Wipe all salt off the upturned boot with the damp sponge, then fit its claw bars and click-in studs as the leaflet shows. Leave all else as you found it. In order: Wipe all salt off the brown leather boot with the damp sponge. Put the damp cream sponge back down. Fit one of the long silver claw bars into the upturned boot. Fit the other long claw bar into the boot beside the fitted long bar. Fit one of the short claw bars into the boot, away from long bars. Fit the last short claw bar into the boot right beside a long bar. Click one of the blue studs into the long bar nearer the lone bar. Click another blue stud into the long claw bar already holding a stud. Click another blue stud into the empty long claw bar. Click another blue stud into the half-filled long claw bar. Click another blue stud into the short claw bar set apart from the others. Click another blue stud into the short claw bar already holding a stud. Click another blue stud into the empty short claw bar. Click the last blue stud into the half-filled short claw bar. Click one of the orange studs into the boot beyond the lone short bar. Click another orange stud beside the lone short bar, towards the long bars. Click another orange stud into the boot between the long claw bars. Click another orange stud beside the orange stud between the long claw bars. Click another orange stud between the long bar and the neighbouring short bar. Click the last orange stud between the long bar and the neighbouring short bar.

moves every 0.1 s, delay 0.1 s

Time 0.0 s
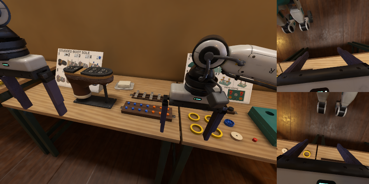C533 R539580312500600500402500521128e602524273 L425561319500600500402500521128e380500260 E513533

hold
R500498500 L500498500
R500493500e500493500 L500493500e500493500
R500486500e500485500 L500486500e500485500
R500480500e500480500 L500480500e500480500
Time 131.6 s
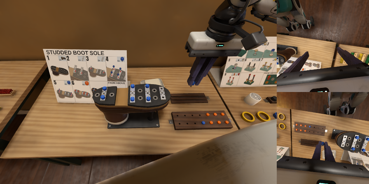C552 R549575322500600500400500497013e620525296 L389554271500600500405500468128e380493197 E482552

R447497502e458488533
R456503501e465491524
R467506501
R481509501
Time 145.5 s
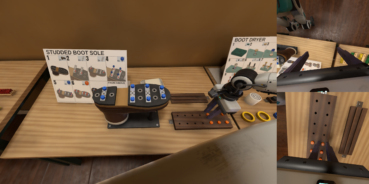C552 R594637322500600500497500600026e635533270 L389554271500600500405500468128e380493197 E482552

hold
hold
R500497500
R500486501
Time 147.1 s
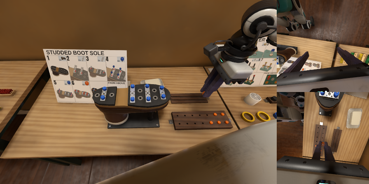C552 R566587321500600500497500600013e630529282 L389554271500600500405500468128e380493197 E482552

R453477499e471482539
R450484499
R448490498
R447495498
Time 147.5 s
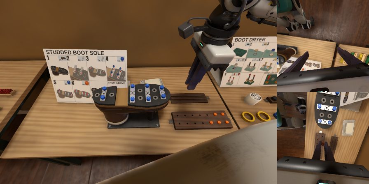C552 R546576319501600500497500600013e616522299 L389554271500600500405500468128e380493197 E482552

R446498498
R447500498e454488526
R447500498
R447500499
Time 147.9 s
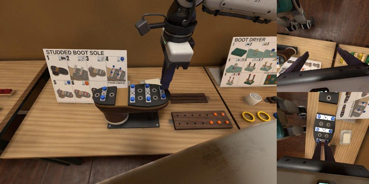C552 R525575318501600500497500600013e596517314 L389554271500600500405500468128e380493197 E482552

R446501499
R447500498
R447500498
R447500499
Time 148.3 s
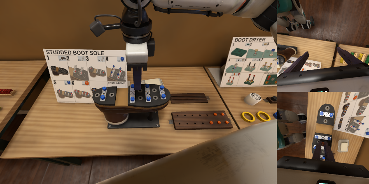C552 R498575317501600499497501600013e572514321 L389554271500600500405500468128e380493197 E482552

R447500499
R448500499
R451501499
R462507499
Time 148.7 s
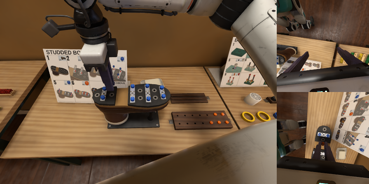C552 R474575316501600499497501600013e549514320 L389554271500600500405500468128e380493197 E482552

R475513500
R488514501
R496511501
R499506501
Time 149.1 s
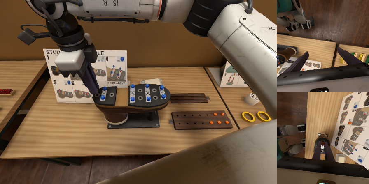C552 R462580316501600500497500600013e537516318 L389554271500600500405500468128e380493197 E482552

R500502500
hold
hold
R501506500
R501512500
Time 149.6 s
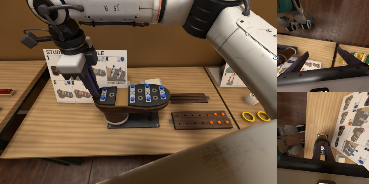C552 R462581316500600500497500600013e537517318 L389554271500600500405500468128e380493197 E482552

R501514501
R500513500
R500511500
R500513500
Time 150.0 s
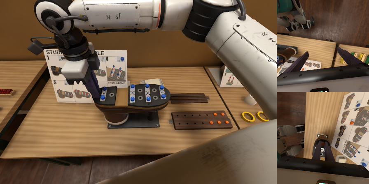C552 R462586316500600500497500600013e537519319 L389554271500600500405500468128e380493197 E482552

hold
R501514500
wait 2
R501509500
R501504500
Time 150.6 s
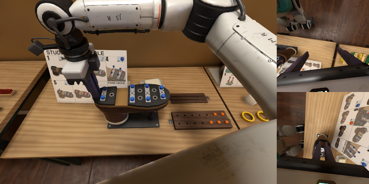C552 R462586316499600500497499600013e537520319 L389554271500600500405500468128e380493197 E482552

R500501500e500496499
R500499500500500500510
R500499500500500500509
hold
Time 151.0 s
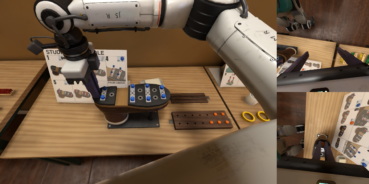C552 R462585316500600500497500600013e537518318 L389554271500600500405500468128e380493197 E482552

hold
R500499500
hold
hold
hold
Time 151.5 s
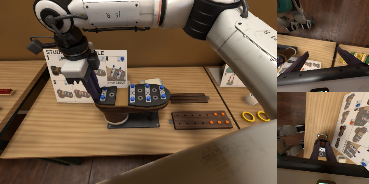C552 R462585316500600500497500600022e537518318 L389554271500600500405500468128e380493197 E482552

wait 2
R501488500
R504478500
R514481499
R527490499
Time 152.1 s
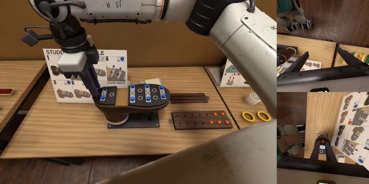C552 R463579316500600500497500600022e538515318 L389554271500600500405500468128e380493197 E482552

R540495499
R550499497
R554500497
R555500497
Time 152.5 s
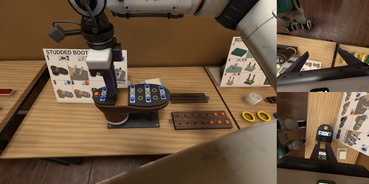C552 R482577315499600500497500600022e555514321 L389554271500600500405500468128e380493197 E482552

R555500497
R555501497
R555501497
R555500497e553503482
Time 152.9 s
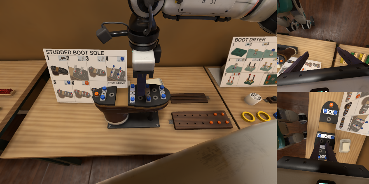C552 R507577314499600500497500600022e579516319 L389554271500600500405500468128e380493197 E482552

R555500498
R555501498
R555503497
R555505497500500499505
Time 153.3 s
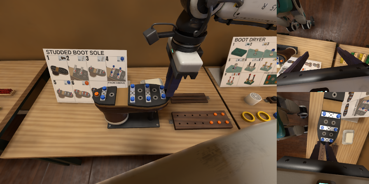C552 R531577313499600500497500600022e603519310 L389554271500600500405500468128e380493197 E482552

R554510497
R553515497
R550521498
R547527498
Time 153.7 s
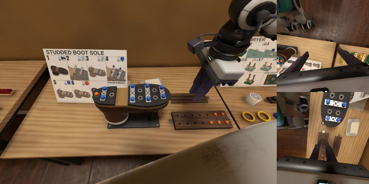C552 R555583312499600501497499600026e624526291 L389554271500600500405500468128e380493197 E482552

R544532498
R541535498
R540536498
R539537499500500499500
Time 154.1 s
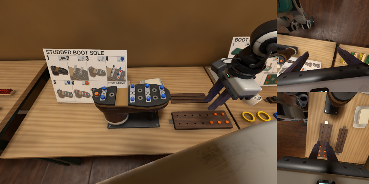C552 R574598311499600500497500600027e635531270 L389554271500600500405500468128e380493197 E482552

R537539498e506503470 Le500499500
R534541498e503503476
R527545499e501499487
R520548499e499498500
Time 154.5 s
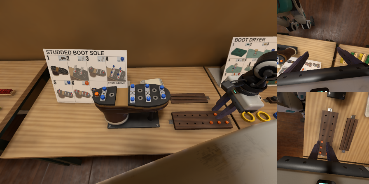C552 R590616311500600500497500600027e638533256 L389554271500600500405500468128e380493197 E482552

R511545500e498499509
R504538500e497501514
R501525500
R500514500
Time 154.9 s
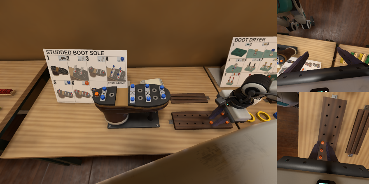C552 R594633310500600500497500600027e638532259 L389554271500600500405500468128e380493197 E482552

R499506500
hold
R500500500
hold
R500500500500500500473
hold
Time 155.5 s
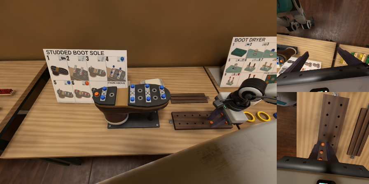C552 R594637310500600500497500600027e637533261 L389554271500600500405500468128e380493197 E482552

hold
hold
hold
hold
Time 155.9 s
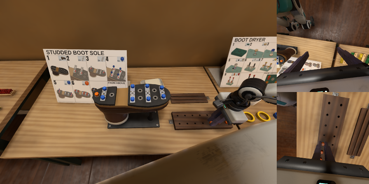C552 R594637310500600500497500600013e637533261 L389554271500600500405500468128e380493197 E482552

R500498500
R500486500
R499473501
R494461501
R487454500
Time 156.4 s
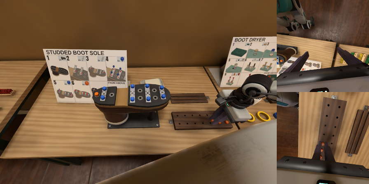C552 R594631310500600500497500600013e638532258 L389554271500600500405500468128e380493197 E482552

R479454501
R472457502
R468458502
R468458501
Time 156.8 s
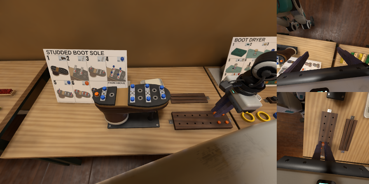C552 R585611311500600501497499600013e638532258 L389554271500600500405500468128e380493197 E482552

R467458501
R466459502
R464462503
R461465503
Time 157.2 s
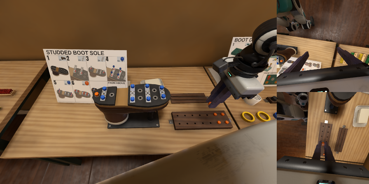C552 R571592311500600501497499600013e634531271 L389554271500600500405500468128e380493197 E482552

R457470502e475484546
R453475502e469480547
R450482503e465481545
R449489503e461483541
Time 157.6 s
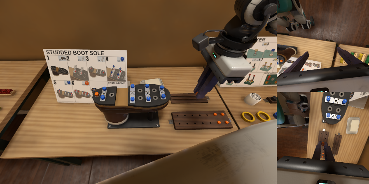C552 R552578312501600500497500600013e623525292 L389554271500600500405500468128e380493197 E482552

R448494504
R447498503
R447500503
R447500503
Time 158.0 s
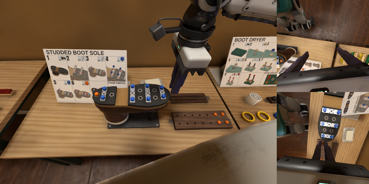C552 R529575313501600500497500600013e603518310 L389554271500600500405500468128e380493197 E482552

R447500503
R447500503e452491515
R447501503
R448500504
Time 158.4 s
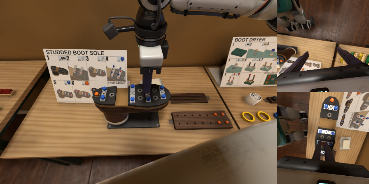C552 R508575314501600499497501600013e580514319 L389554271500600500405500468128e380493197 E482552

R449500504
R451502503
R462508502
R476513502
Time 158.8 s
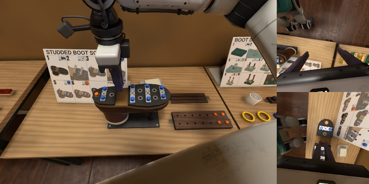C552 R483575315501600499497501600013e557513321 L389554271500600500405500468128e380493197 E482552

R489513503
R496511501
R499506500
hold
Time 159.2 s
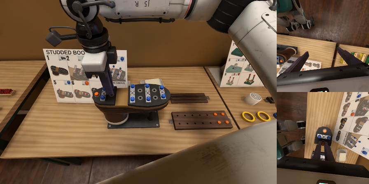C552 R476581316500600500497500600013e550516321 L389554271500600500405500468128e380493197 E482552

R501500501
hold
hold
hold
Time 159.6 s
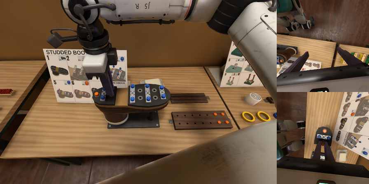C552 R476581316500600500497500600013e551516321 L389554271500600500405500468128e380493197 E482552

R500506500
R501512501
R501514501
R500513500
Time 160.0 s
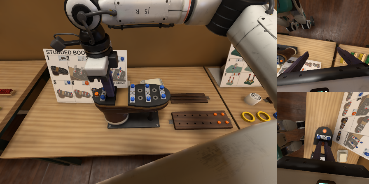C552 R476584316500600500497500600013e551517321 L389554271500600500405500468128e380493197 E482552

R500512500
R501514500
R501515500
hold
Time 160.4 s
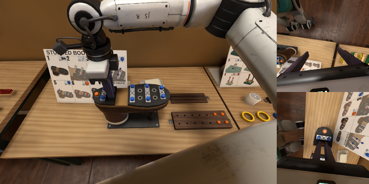C552 R476586317500600501497499600013e551519322 L389554271500600500405500468128e380493197 E482552

hold
R501509500
R501504500
R501501500
R501499500500500500510
R501499500500500500509
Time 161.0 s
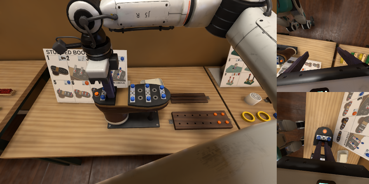C552 R476585316500600500497500600013e551518321 L389554271500600500405500468128e380493197 E482552

hold
R500499500
hold
hold
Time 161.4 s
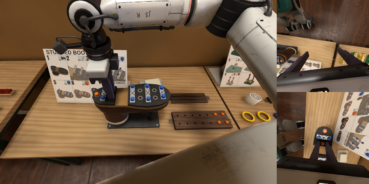C552 R476585316500600500497500600023e551518322 L389554271500600500405500468128e380493197 E482552

hold
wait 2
R501488500
R503478500
R512481501
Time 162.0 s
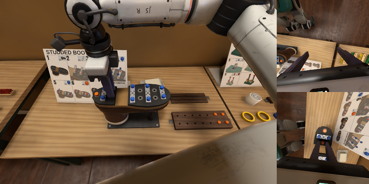C552 R476582316500600500497500600022e551517321 L389554271500600500405500468128e380493197 E482552

R525489501
R538495502
R548499502e547498498
R553500502
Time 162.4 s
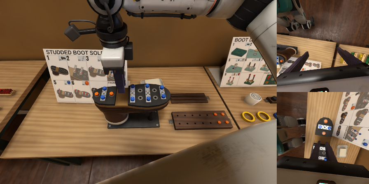C552 R489577317500600500497500600022e562515321 L389554271500600500405500468128e380493197 E482552

R553500501
R553500502
R553500502
R553500502
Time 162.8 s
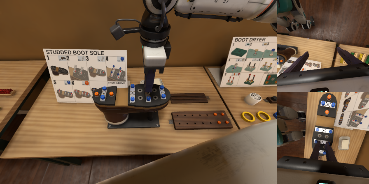C552 R513577318499600500497500600022e586516318 L389554271500600500405500468128e380493197 E482552

R553501502
R553501502
R553502502e544508467
R553505502e540509464
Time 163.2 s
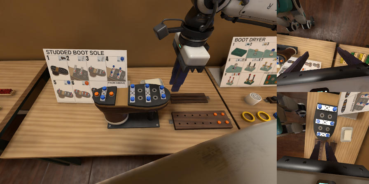C552 R537578319499600500497500600022e608521307 L389554271500600500405500468128e380493197 E482552

R552510502500500499505e536512462
R550515502
R549519502
R547525501
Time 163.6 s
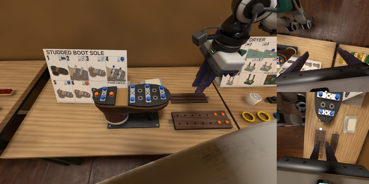C552 R560583320499600500497500600023e625526289 L389554271500600500405500468128e380493197 E482552

R544529501
R542531502
R540533502
R540534502
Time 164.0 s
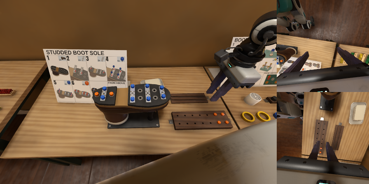C552 R579596321499600500497500600027e634531272 L389554271500600500405500468128e380493197 E482552

R540534501
R538536501
R535539502e503503486 Le500500501
R527543502
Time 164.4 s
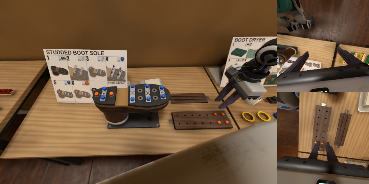C552 R597612322500600500497500600027e637532260 L389554271500600500405500468128e380493197 E482552

R519546501
R510543500
R504535500
R500524500
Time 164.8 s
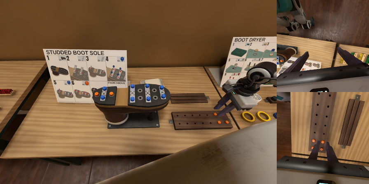C552 R604632322500600500497500600027e637532261 L389554271500600500405500468128e380493197 E482552

R500514500
R500506500500500500500
hold
hold
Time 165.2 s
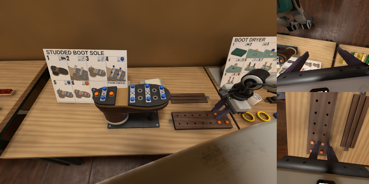C552 R604637322500600500497500600027e636533265 L389554271500600500405500468128e380493197 E482552

hold
R500499500500500500473
hold
hold
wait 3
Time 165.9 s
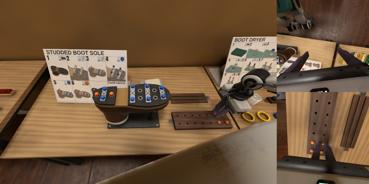C552 R604637322500600500496500600013e636533265 L389554271500600500405500468128e380493197 E482552

R500493500
R500480500
R495466501
R488456500
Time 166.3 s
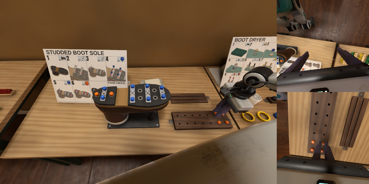C552 R604633322500600500497500600013e637532263 L389554271500600500405500468128e380493197 E482552

R480454500e500502496
R470458500e498504506
R464461500
R462461500
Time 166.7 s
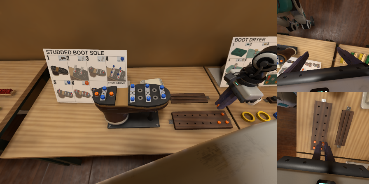C552 R595613322500600501497499600013e637533261 L389554271500600500405500468128e380493197 E482552

R462462500
R462462500
R462463500
R461464501
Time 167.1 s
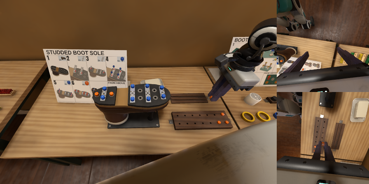C552 R578596322500600500497500600013e634532272 L389554271500600500405500468128e380493197 E482552

R458467501
R455471500
R453476500e473483539
R450482500e469481538
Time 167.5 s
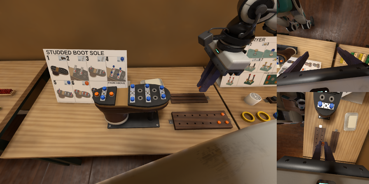C552 R560581322500600500496500600013e626527289 L389554271500600500405500468128e380493197 E482552

R448488501
R447494501
R446497501
R446499500
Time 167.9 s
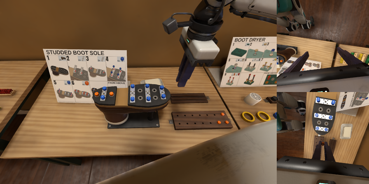C552 R537575322501600500496500600013e609520306 L389554271500600500405500468128e380493197 E482552

R447500500e454490524
R448501500e453489519
R455504500e460494514
R467510500e470503510
